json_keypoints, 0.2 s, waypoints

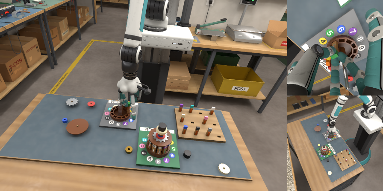R 465 -84 100, 0 0 -100, 5 -100 0, 6, tips 0 -11 146, 89 -29 145, 7 9 146, -6 8 147, -90 -29 145. Base. Camera 1102 -19 639, -80 0 -60, -6 99 8
{"arm": {"points": [465.2, -83.8, 220.0, 464.7, -70.8, 100.0, 466.0, -96.6, 99.9], "thumb": [0.0, -11.1, 146.5], "index": [88.8, -28.7, 145.4], "middle": [6.7, 9.0, 146.3], "ring": [-6.0, 8.5, 147.2], "little": [-89.9, -28.8, 144.6]}, "base": [0.0, 0.0, 0.000]}

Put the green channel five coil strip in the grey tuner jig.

{"arm": {"points": [465.1, -84.3, 216.2, 464.8, -74.2, 96.2, 465.8, -94.2, 96.2], "thumb": [0.0, 2.5, 138.5], "index": [88.7, -28.7, 145.4], "middle": [-0.6, -0.6, 140.4], "ring": [1.5, -2.3, 139.9], "little": [-90.0, -28.7, 144.6]}, "base": [0.0, 0.1, 0.000]}
